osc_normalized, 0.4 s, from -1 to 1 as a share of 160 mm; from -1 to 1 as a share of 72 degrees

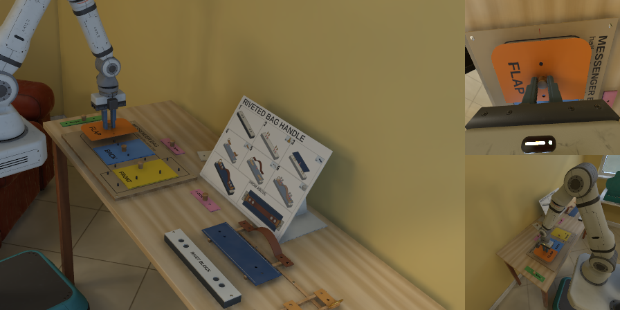R 421 -57 64, 0 0 -100, 99 -15 0, 18. Camera -551 -1620 955, 63 61 -47, 73 -68 9

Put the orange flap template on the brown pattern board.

[0.007, 0.001, -0.033, -0.002, 0.001, 0.010, 1.00]
